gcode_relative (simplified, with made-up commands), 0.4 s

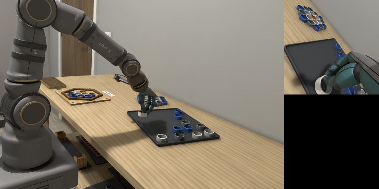R 477 -13 57, 1 0 -100, 100 6 2, 0, tips 13 35 104, 18 45 105, 3 44 105. Base. Camera -71 -665 374, 60 75 -28, 79 -60 10

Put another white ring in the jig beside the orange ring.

G91 G1 X-22.0 Y94.8 Z4.3 A0.3 B-0.6 C10.2 S0.0
